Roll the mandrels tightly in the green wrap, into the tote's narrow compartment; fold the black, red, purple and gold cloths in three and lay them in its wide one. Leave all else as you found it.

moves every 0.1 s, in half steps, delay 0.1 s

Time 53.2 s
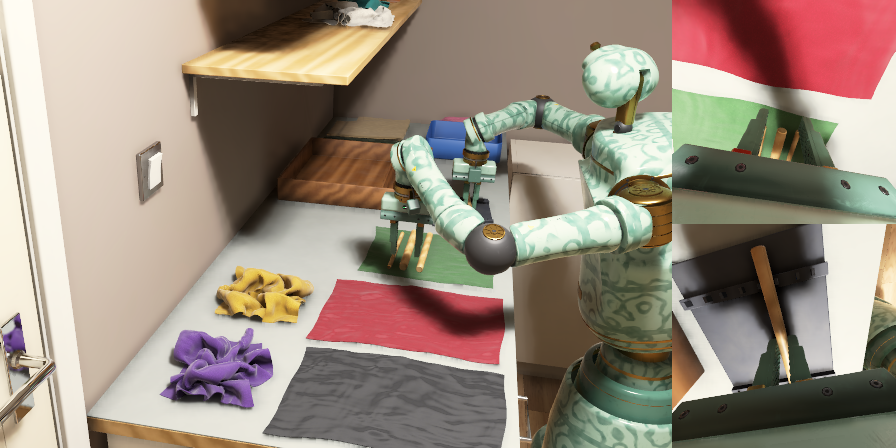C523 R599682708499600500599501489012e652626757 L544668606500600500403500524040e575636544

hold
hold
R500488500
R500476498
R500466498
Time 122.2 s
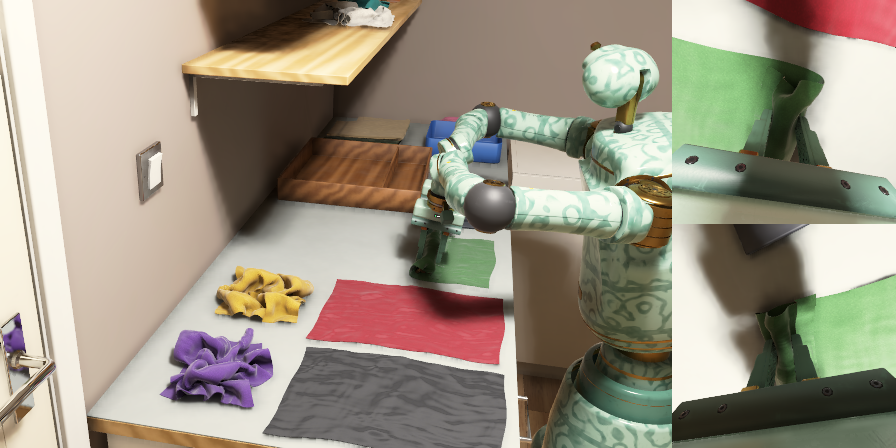C523 R570681659489599503597512477021e606623722 L560679623488599503404488523031e573617549

hold
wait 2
L502502498
hold
L500504500
L500504500
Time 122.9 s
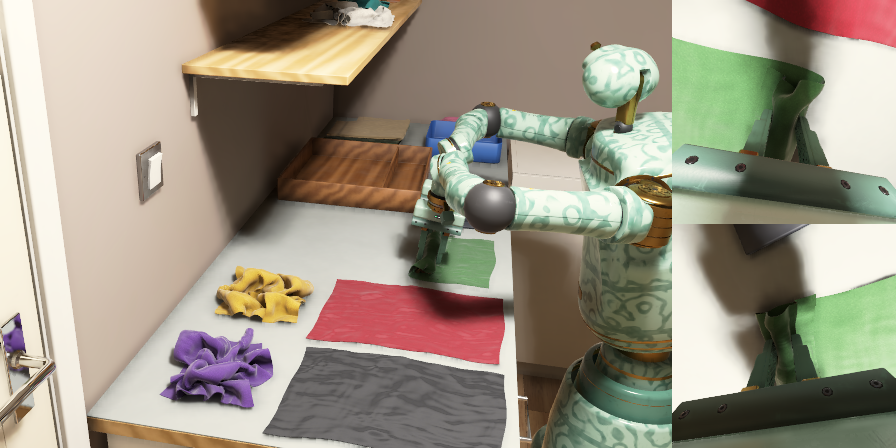C523 R570681659489599503597512477021e606623722 L560679623488599503404487523031e573618549

L502504500
L502502500
L502504500
L500504500
L500504500
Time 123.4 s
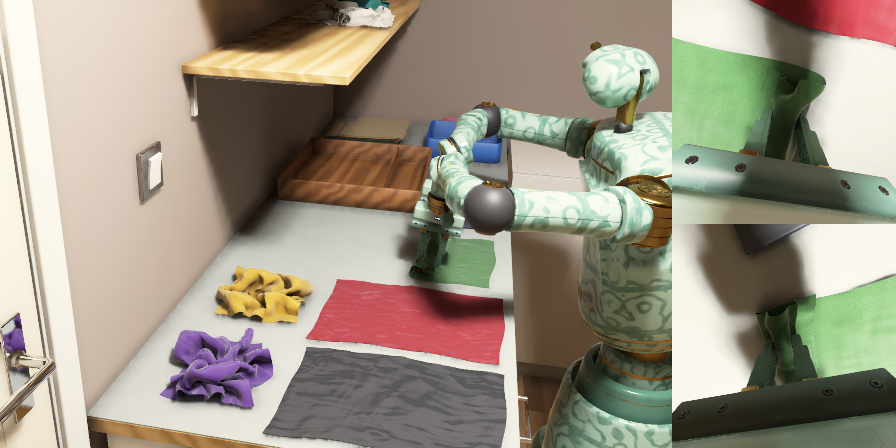C523 R570681659489599503597512477021e606623722 L560680623488599503404487523031e573618549

L500502500
L502502500
L500502500
L500502500
hold
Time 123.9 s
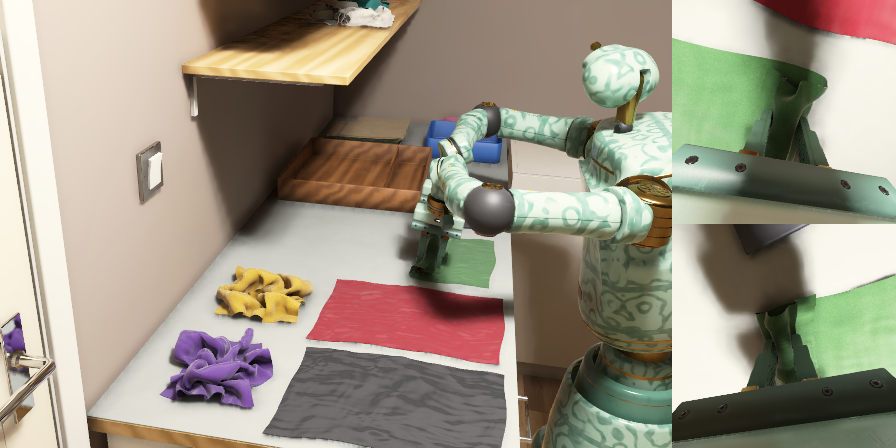C523 R570681659489599503597512477021e606623722 L560681623488599503404487523031e573619549

hold
hold
hold
hold
hold
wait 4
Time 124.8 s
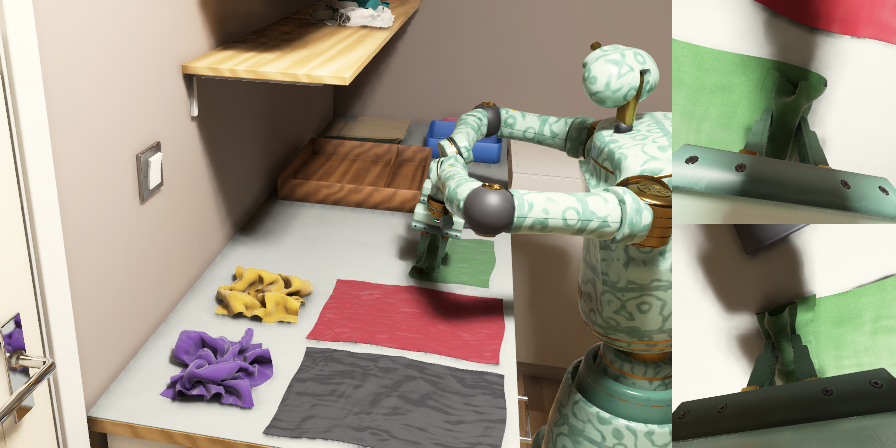C523 R570681659489599503597512477021e606623722 L560681623488599503404487523031e573619549

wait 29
L502496500
L502494498
L502494498
L502494500
hold
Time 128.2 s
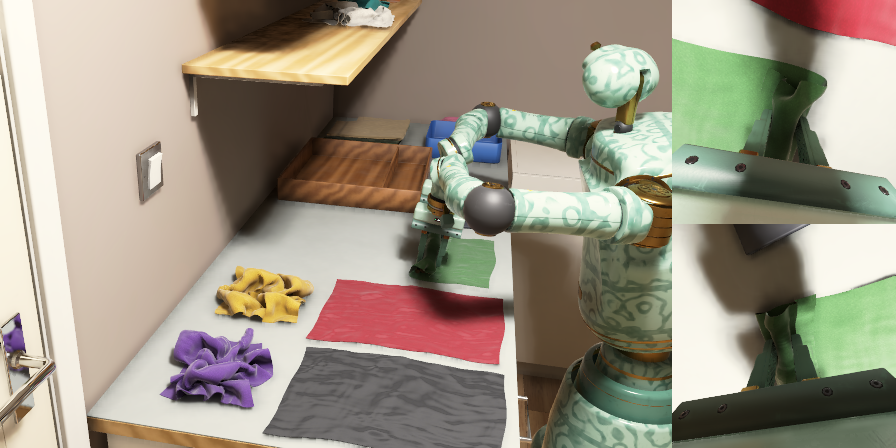C523 R570681659489599503597512477021e606623722 L560681623488599503404487523031e573619549

hold
L500500498500500500496
hold
L500500500500500500496
hold
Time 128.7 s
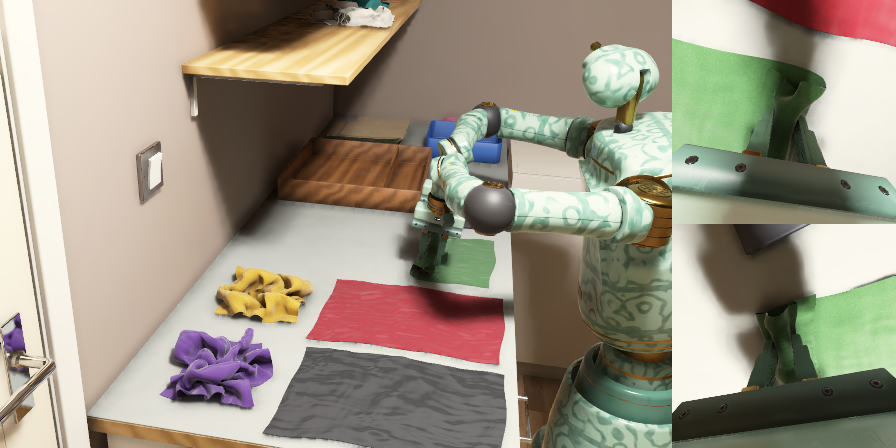C523 R570681659489599503597512477021e606623722 L560680623488599503404487523027e573618549

L502500500500500500496
hold
L502498500500500500496
hold
L500500500
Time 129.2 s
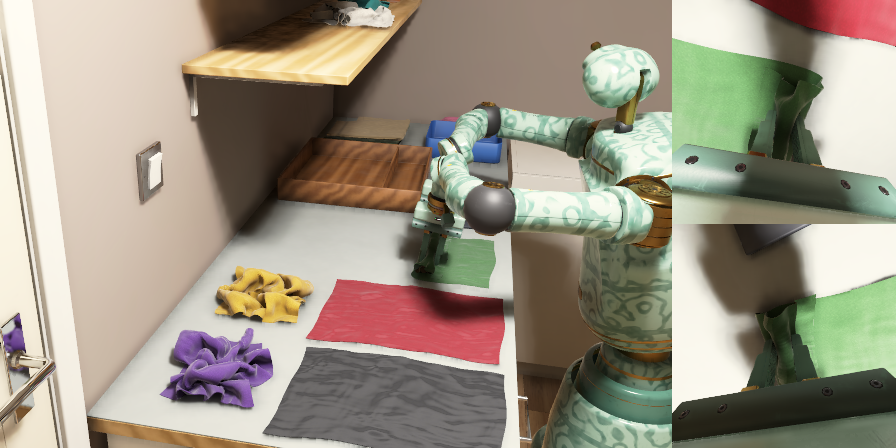C523 R570681659489599503597512477021e606623722 L560680623488599503404487523021e573618549

hold
hold
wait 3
L500502500
hold
L500500500
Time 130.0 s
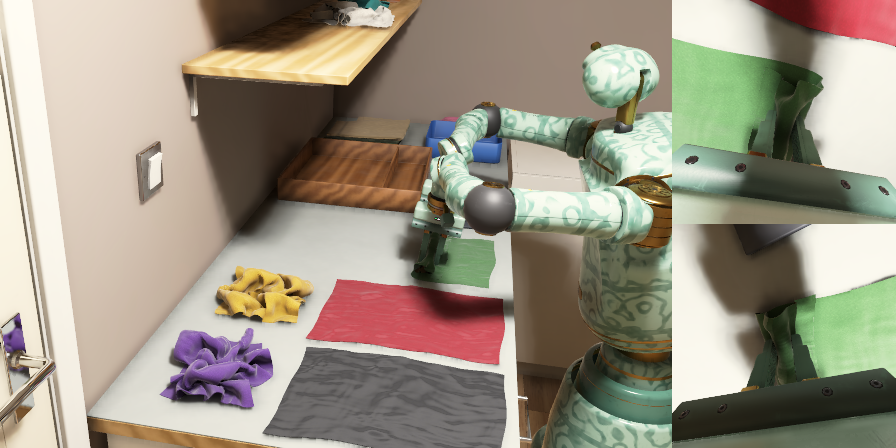C523 R570681659489599503597512477021e606623722 L560680623488599503404487523021e573618549

hold
hold
R500498500500502502500 L500498500
R500496500499502504500 L500494500
R502492498499502504500 L502492500501500504500
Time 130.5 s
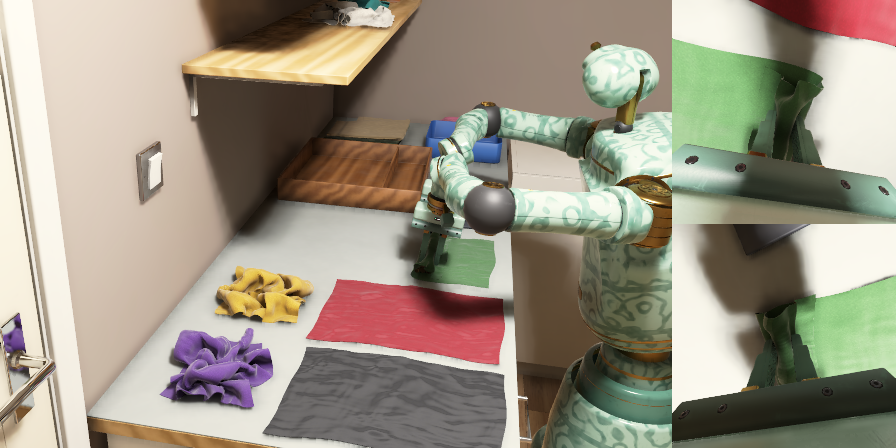C523 R570681659488599503596512477021e606623722 L560680623488599503404487523021e573618549

R502490498499502506500 L504492499
R504492499501502506500 L506492499501500504500
R504494499501502508500 L506494499503500507500
R506496499501500508500 L506496499503500509500
R507496497501502508500 L508496499503500509500
